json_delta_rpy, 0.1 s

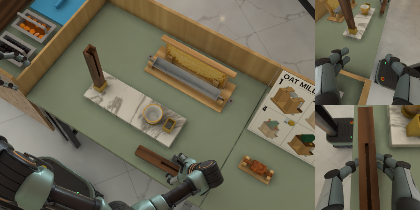R 395 -512 60, -2 56 -83, 100 4 0, 34, tips 0 -26 145, 12 26 146, -12 26 146. L 363 138 196, 24 -75 -62, -96 -27 -4, 86, tips 0 52 145, 12 -51 147, -12 -50 147. Base. Camera 102 -633 1365, 34 21 -92, 54 -84 0

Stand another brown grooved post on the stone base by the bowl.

{"right": {"grip": 0.15, "thumb": {"thumb_x": 0.0, "thumb_y": 2.0, "thumb_z": -0.9}, "index": {"index_x": 0.0, "index_y": -1.5, "index_z": -0.5}, "middle": {"middle_x": 0.0, "middle_y": -1.5, "middle_z": -0.4}}}
